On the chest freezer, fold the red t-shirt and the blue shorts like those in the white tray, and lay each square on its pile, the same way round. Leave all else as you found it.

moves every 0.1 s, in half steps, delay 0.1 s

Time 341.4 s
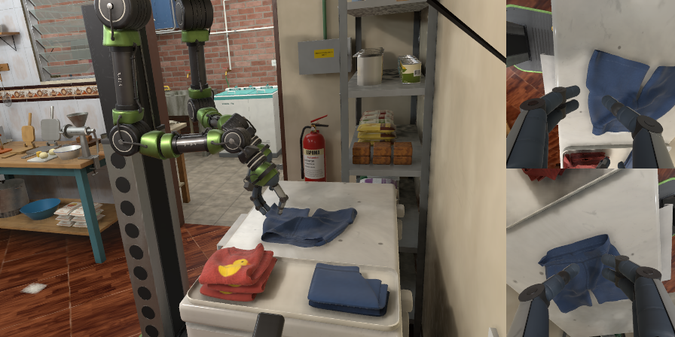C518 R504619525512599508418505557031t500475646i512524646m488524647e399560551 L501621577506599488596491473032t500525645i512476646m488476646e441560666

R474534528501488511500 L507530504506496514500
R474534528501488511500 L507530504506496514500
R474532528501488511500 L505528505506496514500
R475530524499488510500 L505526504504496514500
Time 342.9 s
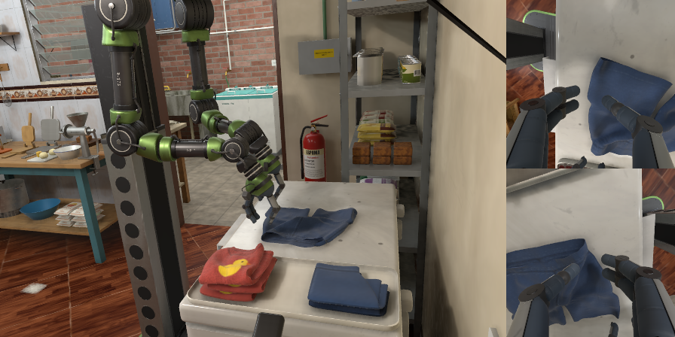C518 R497629533500600510412495546031t500475646i512524646m488524647e397560551 L503630578492599494597507478032t500525645i512476646m488476646e444561658

R502498515 L504498516 B500493500
R503498519 L503500519 B500491500
R506498524 L506500524 B500489500
R508498529 L508500531 B500486500
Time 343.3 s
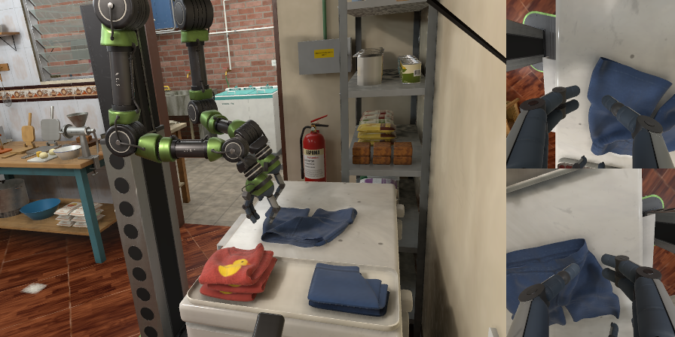C518 R497629533500600509412495546031t500475646i512524646m488524647e397560548 L503629578492599494597507477032t500525645i512476646m488476646e442561656

R509500534 L509498534 B500485500
R509500536 L511498536 B500484500
R510500540 L510498538 B500484500
R510498540 L510500540 B500484501
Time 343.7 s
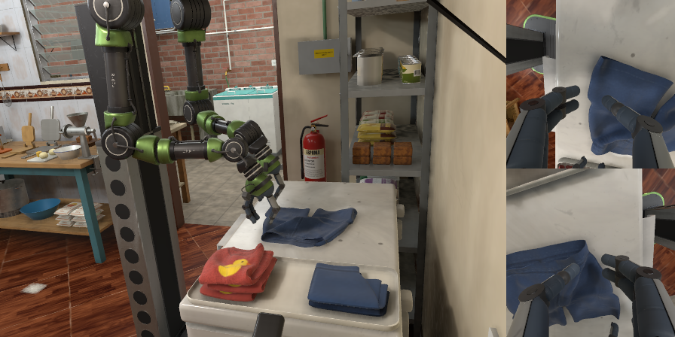C518 R497629532500600509412495546031t500475646i512524646m488524647e396560541 L502629577492599494597507478032t500525645i512476646m488476646e438561653

R512498541 L509500542 B500484501
R512498541 L512500541 B500484500
R512498541 L510498538 B500485500
R509500536 L511498536 B500486500
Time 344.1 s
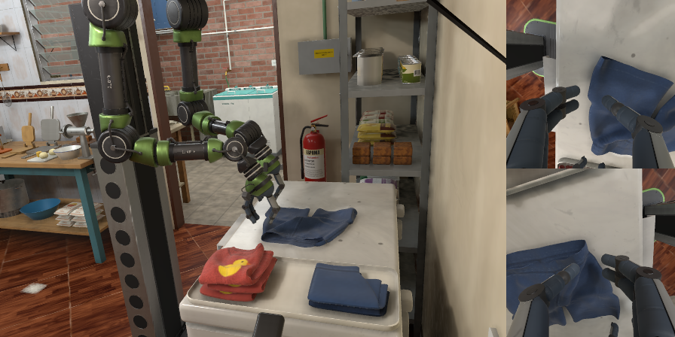C518 R497629532500600509412495546031t500475646i512524646m488524647e396560534 L502630578492599494597507478032t500525645i512476646m488476646e433560649

R508500531 L507500533 B500487500
R506500529 L506498529 B500489500
R506498524 L506498524 B500491500
R505498520 L505498518 B500493500
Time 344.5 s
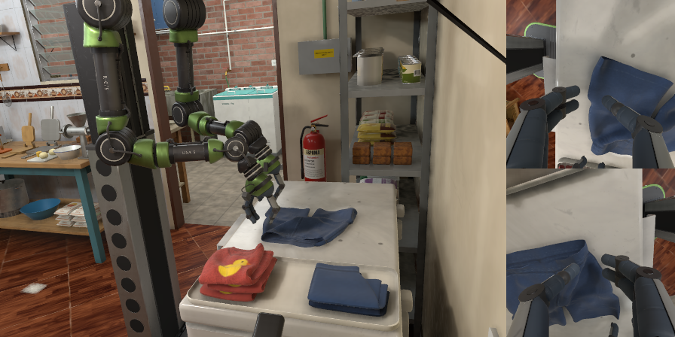C518 R497629532500600509411495546031t500475646i512524646m488524647e396561528 L502630578492599494597507478032t500525645i512476646m488476646e429560645

R502498515 L502500515
hold
L498500506
hold
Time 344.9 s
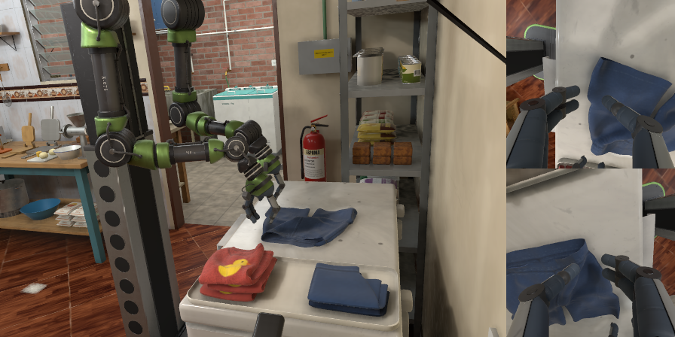C518 R497629533500600510412495546031t500475646i512524646m488524647e397561526 L503629578492599494597507478032t500525645i512476646m488476646e427560644

hold
hold
hold
hold
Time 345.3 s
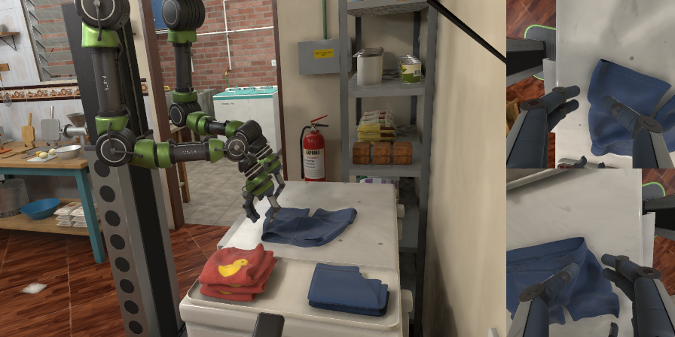C518 R497629533500600510411495546031t500475646i512524646m488524647e397561526 L503630579492599494597507478032t500525645i512476646m488476646e427560644

hold
Re500506500 L498498501e500506500
R498498501e498512499 Le498512501
Re498520499 Le498518501
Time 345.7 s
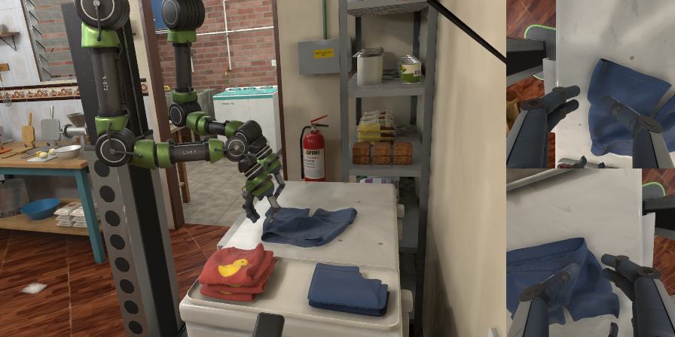C518 R497629533500600510411495546031t500475646i512524646m488524647e397561526 L503630579492599494597507478032t500525645i512476646m488476646e427560644

Re498524499 Le498524501
Re498530499 Le498530501
Re498534499 Le498534501
Re498540499 L500496500e498540501
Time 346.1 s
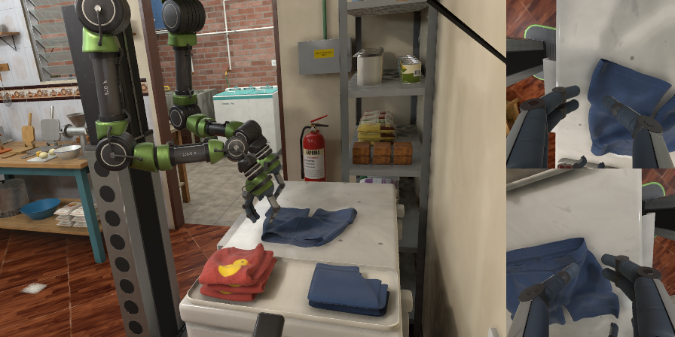C518 R497629533500600510412495546031t500475646i512524646m488524647e396564526 L503630579492599494597507478032t500525645i512476646m488476646e427563644

R500496500e498544499 Le499544502
Re500548500 Le500548500
Re502552501 Le500552500
Re502554501 Le500554500
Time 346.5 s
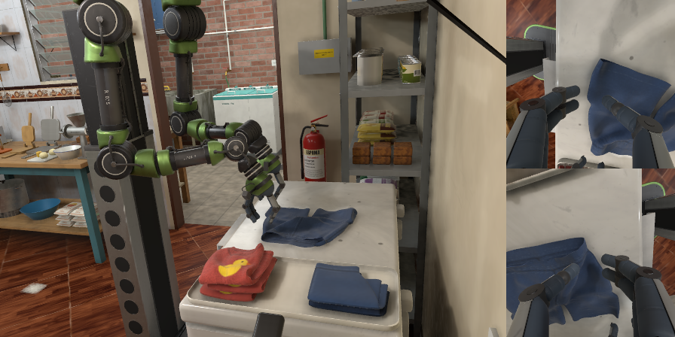C518 R497629533500600510411495546031t500475646i512524646m488524647e396571526 L503629579492599494597507478032t500525645i512476646m488476646e426570644

R498498501e502556501 Le502556499
R498498501e504556501 Le502556499
Re506556502 Le503556497
Re508556500 Le505556495
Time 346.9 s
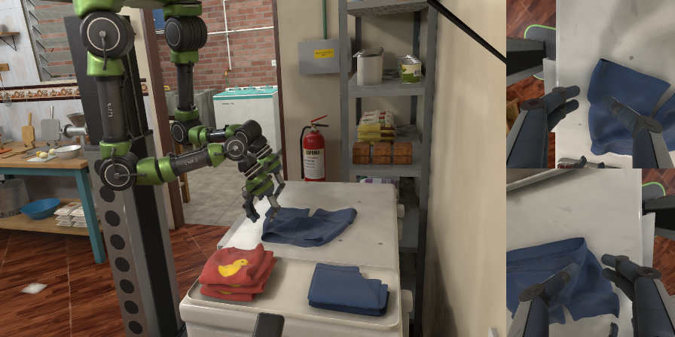C518 R497629533500600510412496546031t500475646i512524646m488524647e396580526 L503629579492599494597507478032t500525645i512476646m488476646e427579644

Re510556501 Le506556493
Re510556501 Le508556494
Re512556501 Le508556492
Re514556502 Le508556492
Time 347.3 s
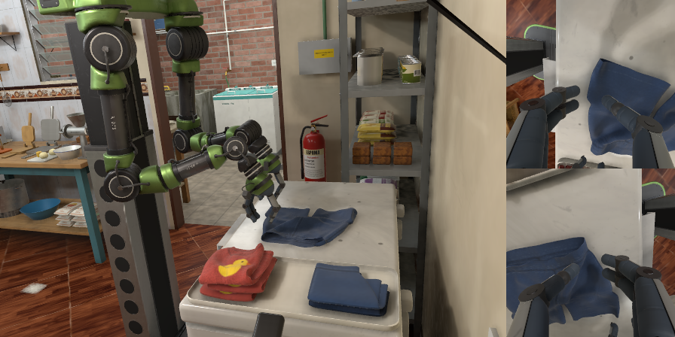C518 R497629533500600510412496546031t500475646i512524646m488524647e397589526 L503629579492599494597506478032t500525645i512476646m488476646e427588643

Re516556502 L498500501e511558491
Re518556503 Le511558489
Re518556503 Le514558487
R498500499e520556503 L498500499e516558486
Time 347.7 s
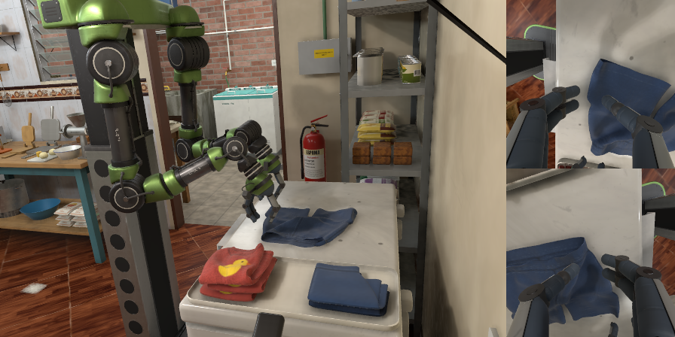C518 R497629533500600510412495546031t500475646i512524646m488524647e399598526 L503629579492599494597506478032t500525645i512476646m488476646e429597642

Re518550503 Le514552487
Re516540502 Le513542489
Re514530502 Le511532491
R498500501
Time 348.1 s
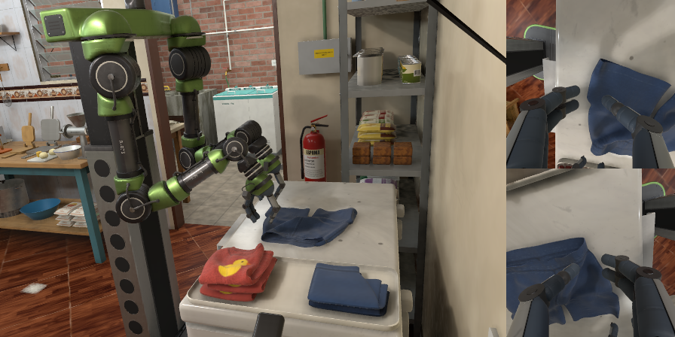C518 R497629533500600510412495546031t500475646i512524646m488524647e402606527 L503629579492599494597507478032t500525645i512476646m488476646e431605640

Re508518500 L498502501e505518495
Le503512497
L498502501
hold
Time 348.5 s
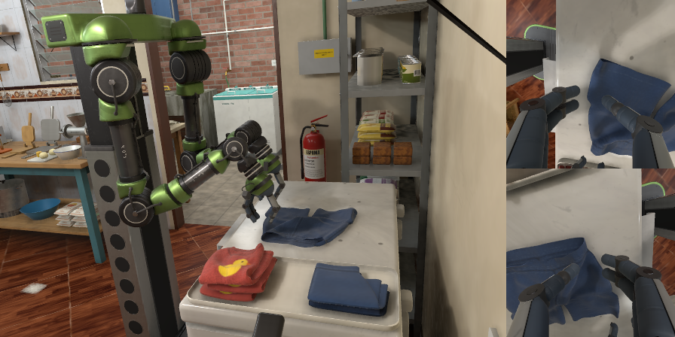C518 R497629533500600510411495546031t500475646i512524646m488524647e404609527 L503629579492599494597507478032t500525645i512476646m488476646e432609639

hold
R500502500 L498502499
R499506502 L496504499
R499510502 L496510499
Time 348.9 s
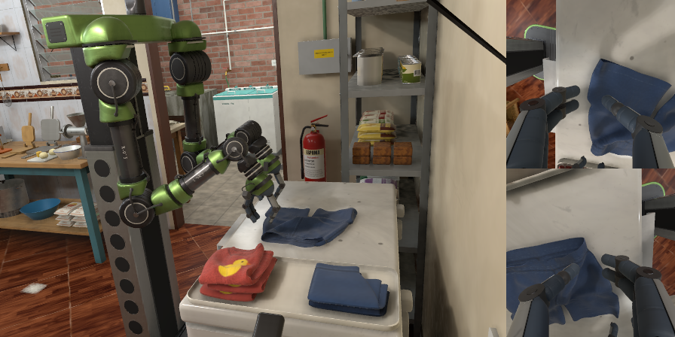C518 R497629533500600510411495546031t500475646i512524646m488524647e404610527 L503630579492599494597507478032t500525645i512476646m488476646e432609639

R499516502499500498500 L494514498
R501520502 L494520498499500498500
R501522502 L492522498
R500524500 L494522498
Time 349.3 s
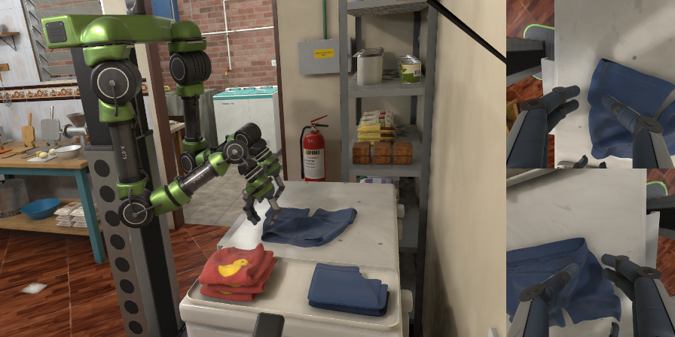C518 R497632534501600509411496546031t500475646i512524646m488524647e403610527 L502632578492600494597506478032t500525645i512476646m488476646e432609640

R500524500499500498500 L496522499499500498500
R498524499 L498522499
R498522499 L498522499
R496522499 L498522501
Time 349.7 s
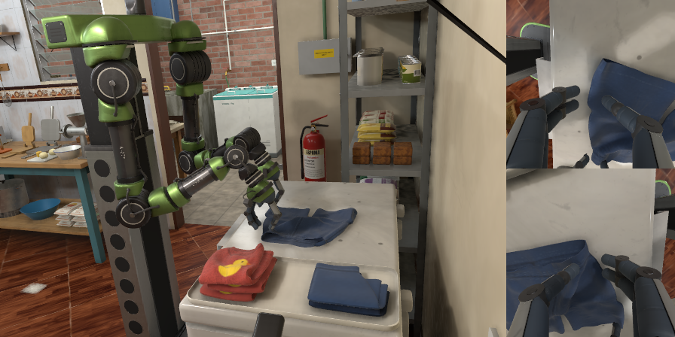C518 R498636534501600508411497546031t500475646i512524646m488524647e401609527 L502636578493600493597505478032t500525645i512476646m488476646e430609642

R497522497 L498522501
R495522495 L498520501
R493520494 L498520499
R493520494 L498518499
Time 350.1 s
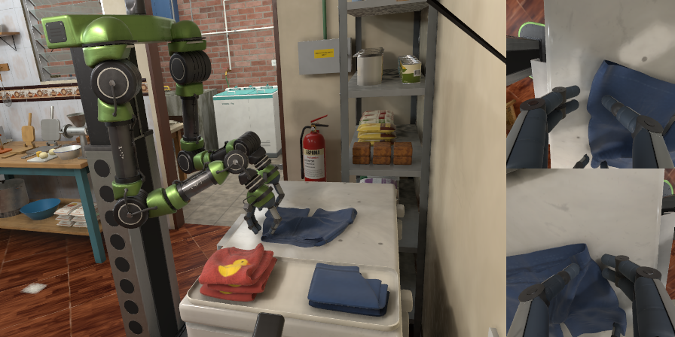C518 R497640533501600508411497546031t500475646i512524646m488524647e399609526 L502639578493600493597505478032t500525645i512476646m488476646e429608643

R493518494 L498518499
R495514495 L498514501
R495508495
hold
